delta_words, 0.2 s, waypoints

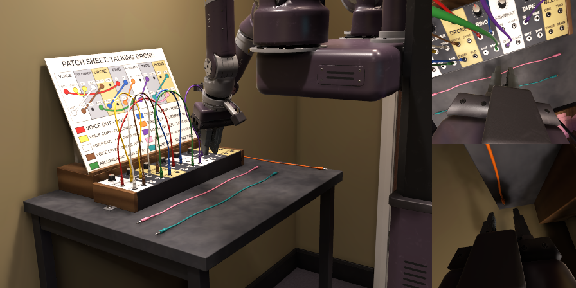R -81 360 1605, -48 79 38, -61 2 -79, 40. L -26 306 1220, -16 93 32, 90 0 44, 15. Base. Camera 409, -1 24 97, 100 3 0

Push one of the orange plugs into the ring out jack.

R left 2 down 2 tipaway 0 L right 0 tipaway 0 B500500500
